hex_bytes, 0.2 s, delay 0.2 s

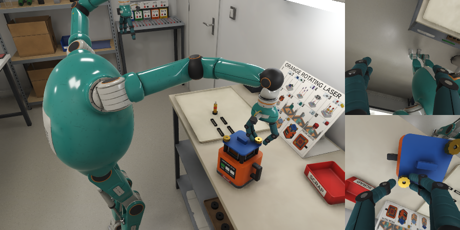R 295 588 716, 0 100 0, -72 0 69, 27, tips 0 -23 145, 12 21 146, -12 22 147. L -251 382 1379, 0 100 0, 51 0 -86, 126, tips 0 75 145, 12 -74 147, -12 -74 147. Base. Camera 772, -2 55 83, 100 3 0

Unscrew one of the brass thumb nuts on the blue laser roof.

80C8028027FF804D2EC89800800800800800800800800800800800800800800800000800800800800800800800800800800800800
